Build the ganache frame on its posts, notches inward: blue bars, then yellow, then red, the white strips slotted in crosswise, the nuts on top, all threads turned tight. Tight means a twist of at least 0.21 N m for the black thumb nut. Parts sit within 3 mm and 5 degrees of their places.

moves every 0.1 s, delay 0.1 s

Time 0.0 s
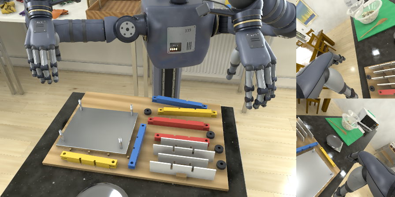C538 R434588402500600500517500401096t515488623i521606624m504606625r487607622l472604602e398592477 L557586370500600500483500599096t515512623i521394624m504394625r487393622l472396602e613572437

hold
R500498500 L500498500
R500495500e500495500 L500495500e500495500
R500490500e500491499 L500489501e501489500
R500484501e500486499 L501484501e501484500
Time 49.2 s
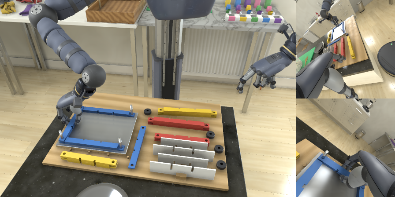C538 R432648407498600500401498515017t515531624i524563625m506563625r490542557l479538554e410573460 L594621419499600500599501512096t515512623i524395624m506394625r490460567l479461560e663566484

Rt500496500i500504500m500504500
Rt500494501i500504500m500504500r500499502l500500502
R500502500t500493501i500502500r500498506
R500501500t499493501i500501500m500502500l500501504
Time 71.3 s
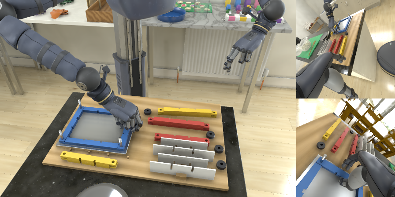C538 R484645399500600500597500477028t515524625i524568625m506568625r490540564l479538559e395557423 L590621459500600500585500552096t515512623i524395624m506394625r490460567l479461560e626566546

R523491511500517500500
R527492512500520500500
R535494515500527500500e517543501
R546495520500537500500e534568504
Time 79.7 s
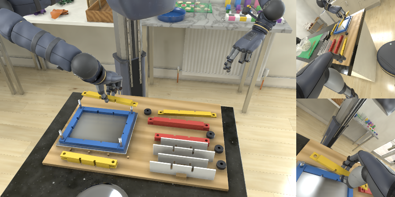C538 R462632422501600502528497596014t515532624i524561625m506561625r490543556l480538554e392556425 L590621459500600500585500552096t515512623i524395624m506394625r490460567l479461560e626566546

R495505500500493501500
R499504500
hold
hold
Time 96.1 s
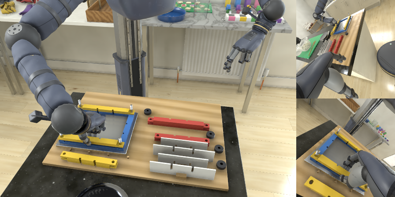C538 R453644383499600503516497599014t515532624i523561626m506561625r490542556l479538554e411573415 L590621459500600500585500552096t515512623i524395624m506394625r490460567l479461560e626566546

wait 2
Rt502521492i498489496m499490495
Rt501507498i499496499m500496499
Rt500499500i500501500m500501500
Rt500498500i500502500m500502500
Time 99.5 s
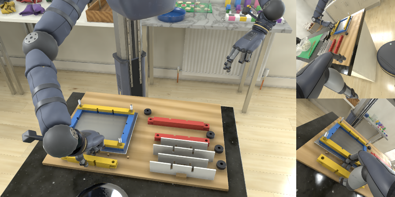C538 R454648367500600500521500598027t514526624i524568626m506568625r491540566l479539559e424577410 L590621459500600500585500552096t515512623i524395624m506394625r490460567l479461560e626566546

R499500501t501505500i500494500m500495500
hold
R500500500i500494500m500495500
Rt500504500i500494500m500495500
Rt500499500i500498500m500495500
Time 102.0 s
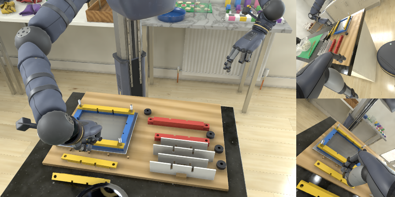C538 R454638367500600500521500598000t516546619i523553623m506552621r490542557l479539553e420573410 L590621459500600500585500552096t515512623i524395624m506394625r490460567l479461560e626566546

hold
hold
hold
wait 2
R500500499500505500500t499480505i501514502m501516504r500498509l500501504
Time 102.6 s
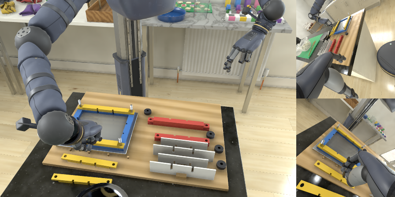C538 R454638367500600500521500598000t516547619i523553623m506552621r490542557l480538554e420573410 L590621459500600500585500552096t515512623i524395624m506394625r490460567l479461560e626566546

R500501498500512500500t499479505i502515502
R499501497500522500500i501514502e489497504
R498501495500532500500i500506501
R498501494500540500500i499501500l500500501
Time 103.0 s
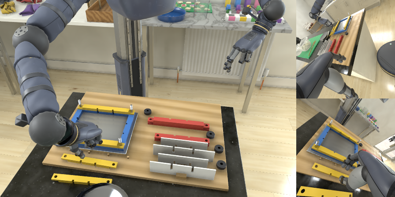C538 R454638366499600500549500587026t515527624i524568626m507567625r490540565l479539558e416573411 L590621459500600500585500552096t515512623i524395624m506394625r490460567l479461560e626567546

R498501493500544500500l500500501
R498501493500546499500l500500501
R498500493499548499500l500500501
R498500493499548500500e465478520
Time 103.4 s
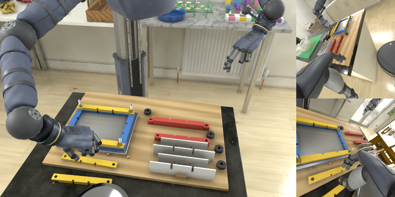C538 R453639363499600500593501537027t515525624i523567625m507568625r490540566l479539559e403570419 L590621459500600500585500552096t515512623i524395624m506394625r490460567l479461560e626566546

R499501493500547500500e470473517
R499501492500547499500
R499501493499546499500
R499501494499539500500
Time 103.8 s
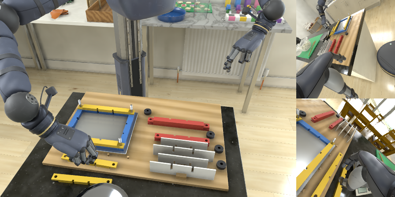C538 R452639359499600501595501469027t515525624i523567625m507568625r490540566l479539559e393558425 L590621459500600500585500552096t515512623i524395624m506394625r490460567l479461560e626566546

R500501496500531500500
R500501496500527500500
R500501496499526500500
R500501497500524500500
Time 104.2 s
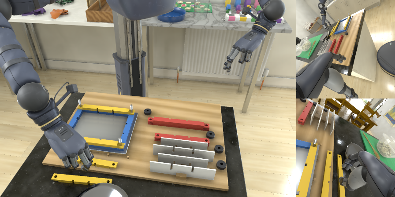C538 R452640357499600500574501433027t515525624i523567625m507568625r490540566l479539559e390553426 L590621459500600500585500552096t515512623i524395624m506394625r490460567l479461560e626566546

R500500497500524499500
R499500496500524500500
R499501496500527500500e500509502
R499501494500532500500e501517503
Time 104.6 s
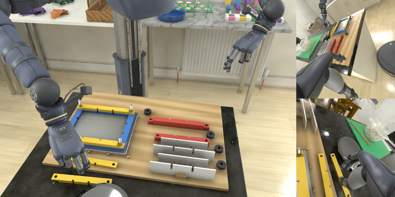C538 R452640356500600501546501411027t515525624i523567625m507568625r490540566l479539559e390554427 L590621459500600500585500552096t515512623i524395624m506394625r490460567l479461560e626566546

R498502493499536500500e505524501
R499502493499535500500e508528500
R499504495500530500500
R500506497500520500500
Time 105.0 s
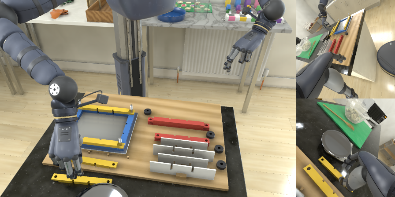C538 R451641353500600500498500400027t515525624i523567625m507568625r490540566l479539559e393564427 L590621459500600500585500552096t515512623i524395624m506394625r490460567l479461560e626566546

R500505498500511500500
R500503499
hold
R500500500500500501500
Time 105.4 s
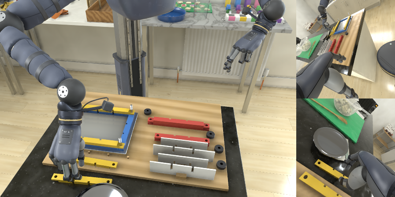C538 R451643353500600500489500401027t515525624i523567625m507568625r490540566l479539559e395568427 L590621459500600500585500552096t515512623i524395624m506394625r490460567l479461560e626566546

hold
hold
R500504501
R500509500
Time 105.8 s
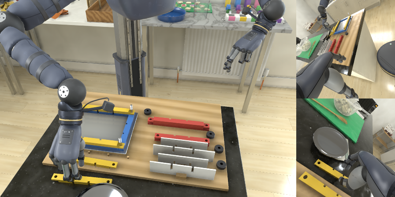C538 R451643353500600500488500401027t515525624i523567625m507568625r490540566l479539559e395569427 L590621459500600500585500552096t515512623i524395624m506394625r490460567l479461560e626566546

R499515500
R499518499499500500500
R500519500
R501517500
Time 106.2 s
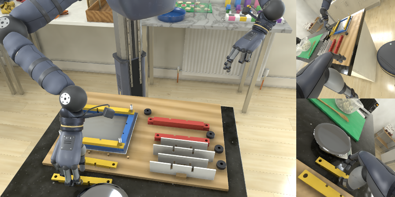C538 R451650353500600500489500401027t515525624i523567625m507568625r490540566l479539559e397573428 L590621459500600500585500552096t515512623i524395624m506394625r490460567l479461560e626566546

R500512500
R500507500
hold
hold
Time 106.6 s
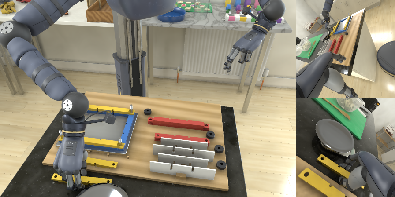C538 R451654353500600499489499401027t515526624i523567625m507568625r490540566l479539559e398576428 L590621459500600500585500552096t515512623i524395624m506394625r490460567l479461560e626566546

Rt500503500i500496500m500497500
R500501500t500504500i500495500m500496500
Ri500495500m500496500
Rt500505500i500495500m500496500
Ri500495500m500496500
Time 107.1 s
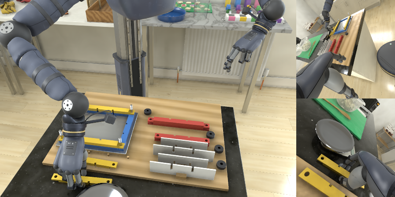C538 R451654353500600500489499401020t515528624i524563625m507564625r490540566l479539559e398576428 L590621459500600500585500552096t515512623i524395624m506394625r490460567l479461560e626566546

Rt500505500i500495500m500496500
Rt500501500i500500499m500495501
Rt501507498i499497499m500498499
Rt502518494i499492497m499494496r500500498l500501498
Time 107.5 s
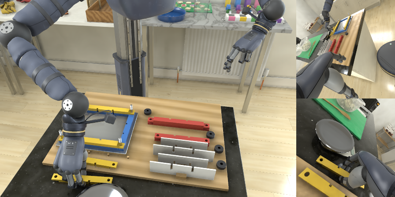C538 R451654353500600499489499401017t515528625i524560625m507560626r490540566l479539559e398576428 L590621459500600500585500552096t515512623i524395624m506394625r490460567l479461560e626566546

Rt503529490i498487496m499490494r500500497l501500497
Rt503529489i498486495m499488494l501500497
R500498500i497485494r500500497l501500497
R500494500r500500497
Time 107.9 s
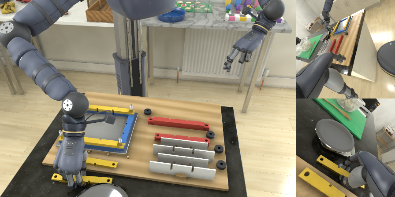C538 R451654353500600500489500401014t515531624i524560625m507560625r490540563l479539556e398575428 L590621459500600500585500552096t515512623i524395624m506394625r490460567l479461560e626566546

R500485500l500500498
R499478500r500500497l500500498
R500478500
R500483500
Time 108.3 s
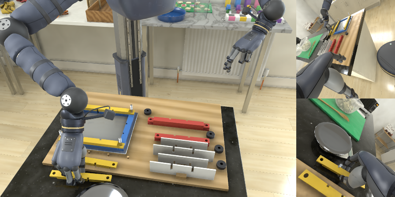C538 R451647353500600499488499401014t515531624i523560625m507560625r491540559l479539554e396571427 L590621459500600500585500552096t515512623i524395624m506394625r490460567l479461560e626566546

R500491500r499501498l500501499
R500497500
hold
Rr500501499l500501499
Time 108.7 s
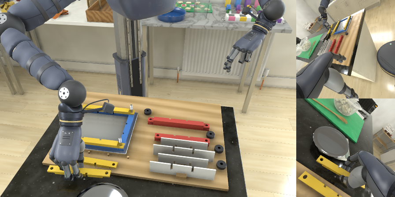C538 R451644353500600499488499401014t515531624i523560625m507560625r490541558l479540552e395569427 L590621459500600500585500552096t515512623i524395624m506394625r490460567l479461560e626566546

Rl502498502
Rr500501499
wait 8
R500495500
R500488500
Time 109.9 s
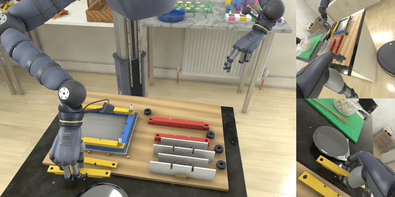C538 R451644353500600500488500401014t515531624i523560625m507560625r490542557l480538554e395569427 L590621459500600500585500552096t515512623i524395624m506394625r490460567l479461560e626566546

R499478501500499500500
R499472503500497499500
R496470510500492499500
R493472520500485500500
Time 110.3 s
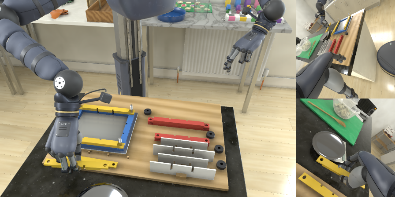C538 R450633354501600499494499400014t515531624i523560625m507560625r490542557l480538554e391558427 L590621459500600500585500552096t515512623i524395624m506394625r490460567l479461560e626566546

R489480531499475500500
R486488541499466500500e498412506
R483495550500461499500e502426512
R481498554501458499500e497450520
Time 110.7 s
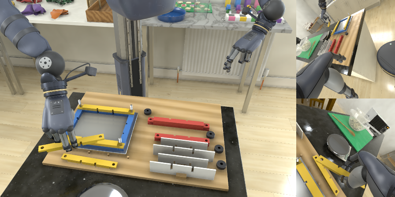C538 R445627370501600498538497408014t515531624i523560625m507560625r490542557l480538554e389525430 L590621459500600500586500552096t515512623i524395624m506394625r490460567l479461560e626567546

R480500557502456499500
R479501556501456499500
R480504553501459499500
R483506548501462499500
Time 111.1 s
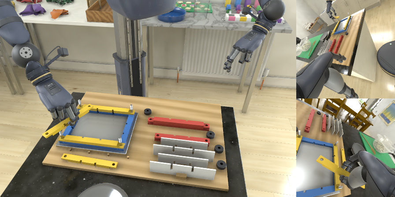C538 R437627394502600500585498447014t515531624i523560625m507560625r490542557l480538554e384517441 L590621459500600500585500552096t515512623i524395624m506394625r490460567l479461560e626566546

R487510538501469500500
R490513526501477500500
R495516515501487500500
R497515507500494500500
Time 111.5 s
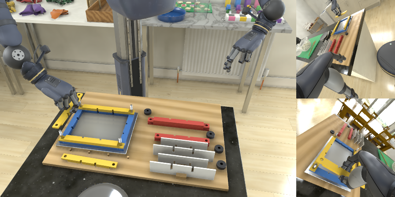C538 R433632406502600501598498479014t515531624i523560625m507560625r490542557l480538554e384518442 L590621459500600500585500552096t515512623i524395624m506394625r490460567l479461560e626566546

R499510502
R500505500
hold
hold
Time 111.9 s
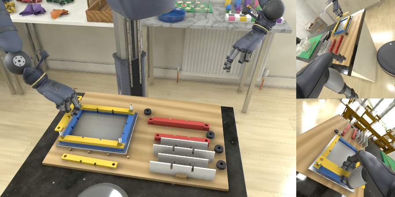C538 R432635407502600501598498481014t515531624i523560625m507560625r490542557l480538554e383521441 L590621459500600500585500552096t515512623i524395624m506394625r490460567l479461560e626566546

R500500500
hold
hold
R500501500
R500502500
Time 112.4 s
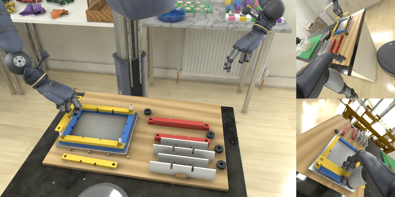C538 R432635407502600501598498481014t515531624i523560625m507560625r490542557l480538554e383521440 L590621459500600500585500552096t515512623i524395624m506394625r490460567l479461560e626566546

R500503500501500500500
R500503500
R500504500
R500504500
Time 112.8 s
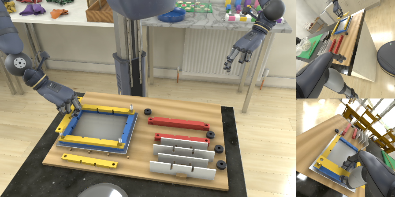C538 R432637406502600502598498481014t515531624i523560625m507560625r490542557l480538554e384522440 L590621459500600500585500552096t515512623i524395624m506394625r490460567l479461560e626566546

hold
hold
hold
R500504500
R500508500
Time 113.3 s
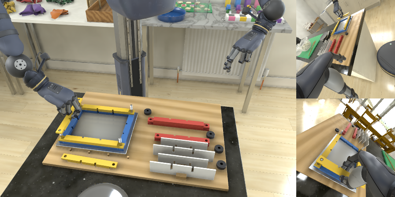C538 R432638406502600502598498481014t515531624i523560625m507560625r490542557l480538554e383523439 L590621459500600500585500552096t515512623i524395624m506394625r490460567l479461560e626566546

R499509499
R498507498
R499505499
R500503501499500500500
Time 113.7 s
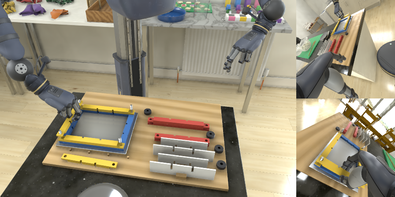C538 R432641406503600502598498481014t515531624i523560625m507560625r490542557l480538554e383526438 L590621459500600500585500552096t515512623i524395624m506394625r490460567l479461560e626566546

R501501501
R502501501
R502501501
R502500501
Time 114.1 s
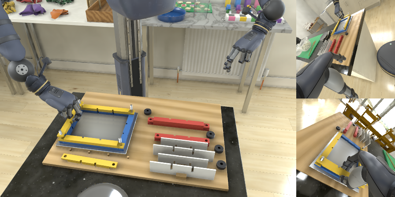C538 R433642406503600502598498481014t515531624i523560625m506560625r490542557l480538554e383526438 L590621459500600500585500552096t515512623i524395624m506394625r490460567l479461560e626566546

R500501501
R499501500
R499501499
hold
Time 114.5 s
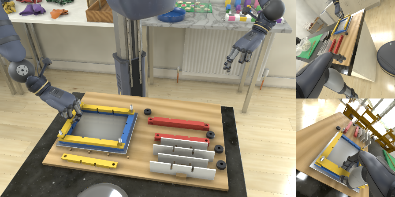C538 R433642406503600502598498481014t515531624i523560625m506560625r490542557l480538554e383527438 L590621459500600500585500552096t515512623i524395624m506394625r490460567l479461560e626566546

R500500500
hold
hold
R500502501
R499505501
